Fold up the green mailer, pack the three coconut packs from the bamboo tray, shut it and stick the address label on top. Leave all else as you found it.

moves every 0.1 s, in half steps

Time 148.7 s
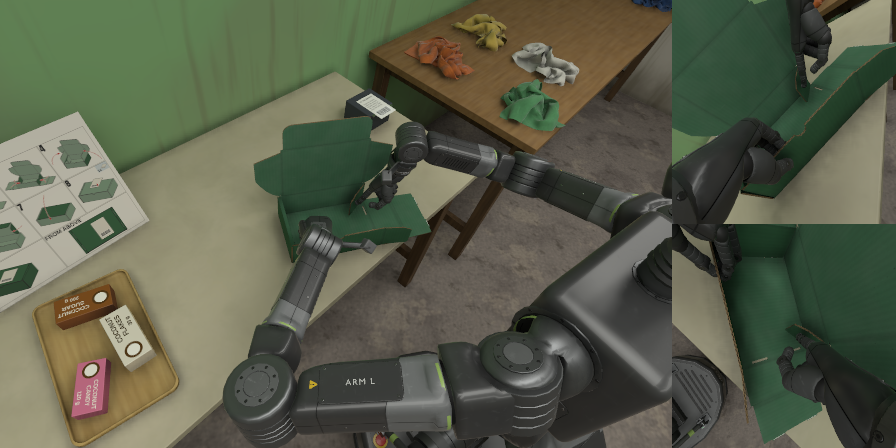C553 R560701413541586471429550549000t539584585i523644597m505541564r490538558l479538554e636661414 L515706385500599510503510401000t517456623i522443625m504447625r487451621l472448610e495648281

R455492493500538500500i501505493
R455492501500538502500i506505494
R467496505500530502500i510504494
R485500504i511503493
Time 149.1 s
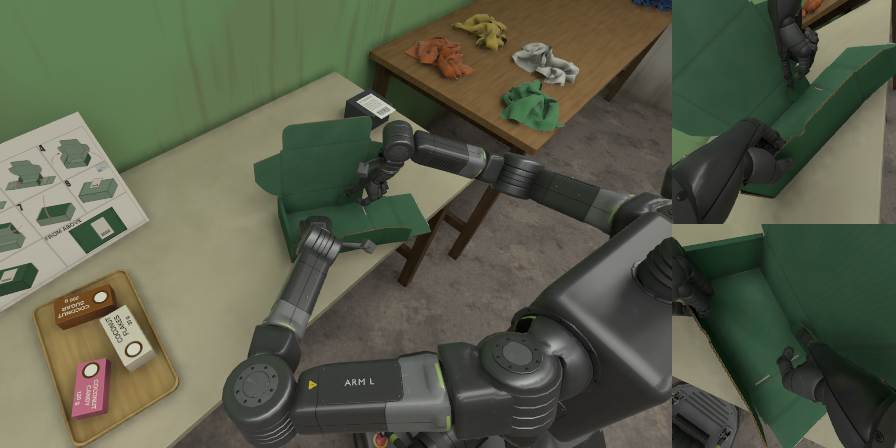C553 R551700412533586462443550565000t539584585i531648592m505541564r490538558l479538554e628659411 L515706385500599510503510401000t517455623i522443625m503447625r488450621l472448610e495648281

Ri508502495
Ri501503494
R500500502500500500500i493505493
Ri487505492
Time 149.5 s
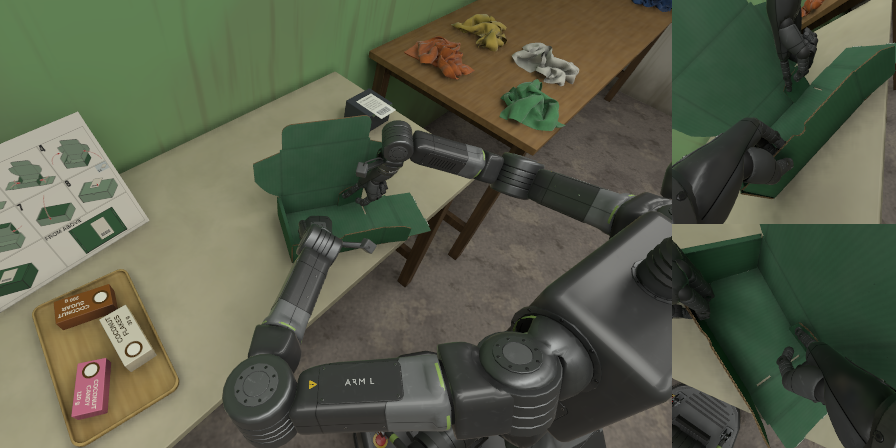C553 R551700411533586462442550565000t539584585i532649590m505541564r490538558l479538554e627659411 L515706385500599510503510401000t517455623i522442625m503447625r488450621l472448610e495648281

Ri487504493
Ri487502495 L502524498
R503500507i489503494
R524500502500490500500i495504493
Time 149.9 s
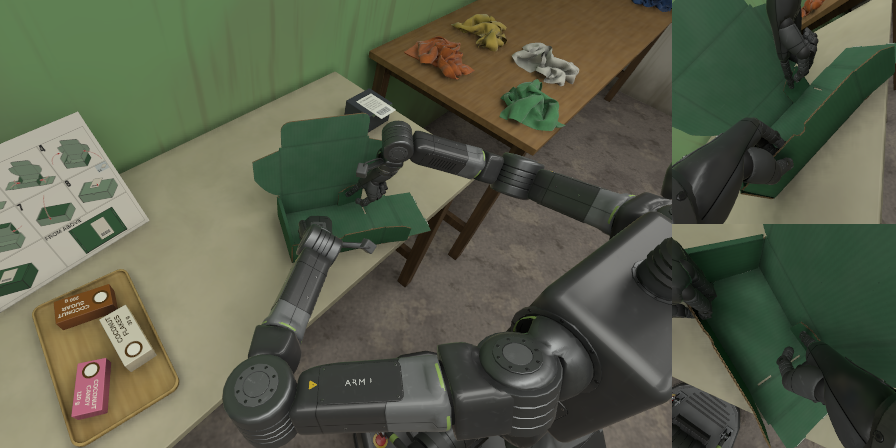C553 R551700411533587463442550564000t539584585i519649589m505541564r490538558l479538554e627659411 L515707385500599511503511401000t517455623i522442625m503447625r488450621l472448610e495648281

R549500497500474500500i503504493e546494529
R564500502500466500500i513500499e561488537
R569498512500464500500i513497504
R565498524500462500500i513497504
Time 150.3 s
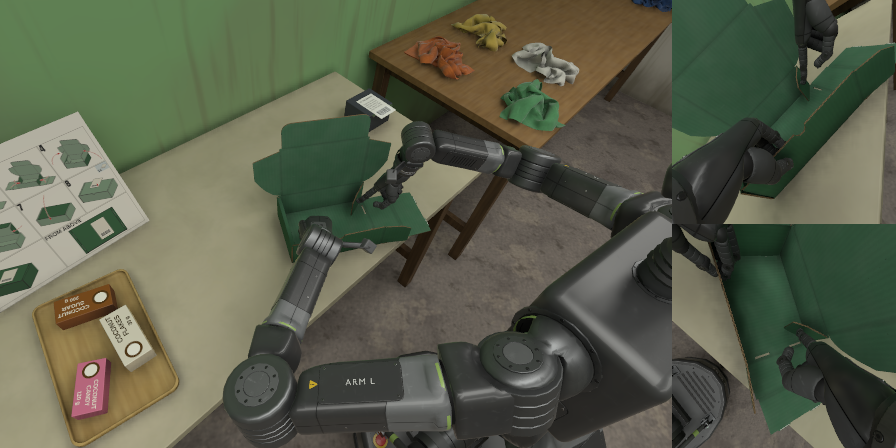C553 R565700413541587473427550548000t539584585i531647592m505541564r490538558l479538554e639658417 L515707385500599510503510401000t517455623i522442625m503447625r488450621l472448610e495648281

R561498535498462498500i502498502
R561496539498464498500i496499502
R565492538500464500500i493497504
R574486529500462500500i495497504
